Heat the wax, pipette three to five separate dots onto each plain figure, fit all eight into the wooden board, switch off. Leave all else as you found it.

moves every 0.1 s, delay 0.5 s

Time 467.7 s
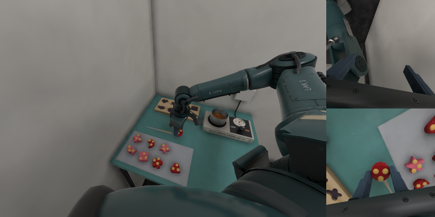C542 R521620348500600500442500418040e587535331 L437698202476581554406466509110e480587156 E473543

R493502548501513499500
R495508533501509499500
R498513517501504500500
R500510507
hold
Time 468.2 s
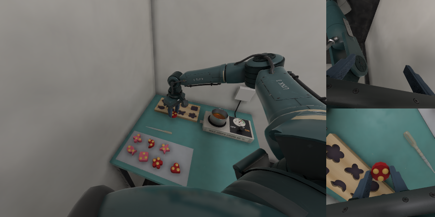C542 R516620379500600500422500438040e571539337 L437698202476581554406466509110e480587156 E473543

hold
hold
R501501500500501500500
R501503500
R501505500500501500500
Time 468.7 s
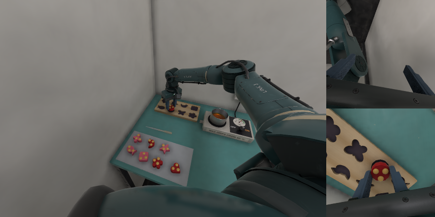C542 R514623391500600500415500447040e562544338 L437698202476581554406466509110e480586156 E473543

R501505500500501500500
R501504500
R500504499
R500505499
R500505500
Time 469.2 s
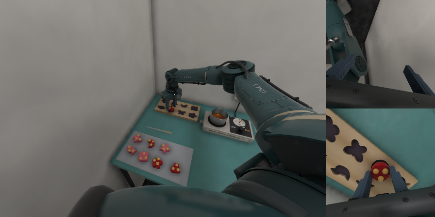C542 R515624391500600500415500448040e562544338 L437698202476581554406466509110e480587156 E473543

R500504500
hold
R500500500
hold
hold
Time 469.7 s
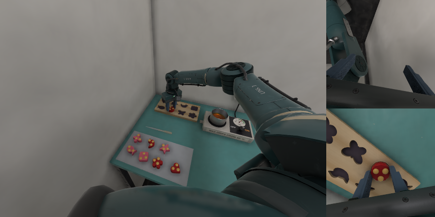C542 R515627391500600500414500448040e561546338 L437698202476581554406466509110e480587156 E473543

hold
hold
hold
R500500500500500500510
R500500500500500500508
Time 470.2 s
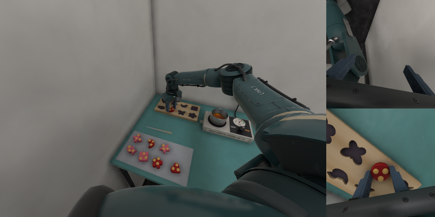C542 R515627391500600500414500448040e561546338 L437698202476581554406466509110e480587156 E473543

hold
hold
hold
hold
R499489498500501500500
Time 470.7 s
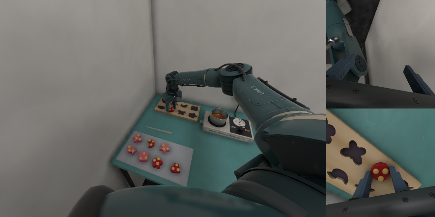C542 R515627391500600500414500448049e561546338 L437698202476581554406466509110e480587156 E473543

R498480492500502500500
R494482473500505500500
R490492454500508500509
R487497445500509500500
R486500442499510500500
